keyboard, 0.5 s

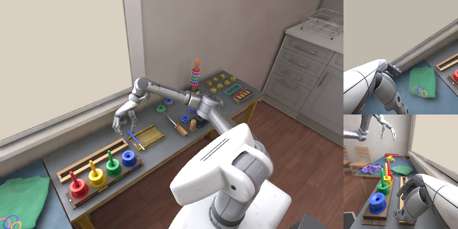R -190 766 682, 12 85 -52, -91 -11 -40, 35, tips 14 25 134, 26 76 136, 7 76 135, -11 44 71. L -515 557 227, 0 100 0, 71 0 -70, 104, tips 9 10 133, 25 -112 135, 7 -113 135, -11 -113 131. Base. Camera 895, 2 69 73, 100 -3 0

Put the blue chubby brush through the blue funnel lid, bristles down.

R> d13 f10 w35 i16 q10 j5 x1
